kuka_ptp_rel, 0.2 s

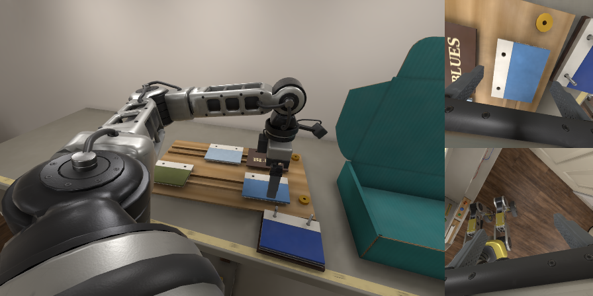R joints 18 133 18 112 -36 103 -152, 252 -315 329, 0 0 -100, 0 -100 0, 110. L joints 78 69 -72 115 -91 98 0, 389 303 64, 0 0 -100, -71 -70 0, 110. Torso joints 339. Base. Head 57 34. Camera 88 74 391, 45 69 -56, 84 -55 0

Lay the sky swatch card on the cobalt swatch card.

L: PTP_REL {A1 -0.32, A2 0.11, A3 -0.14, A4 -0.04, A5 -0.27, A6 -0.38, A7 -0.17}
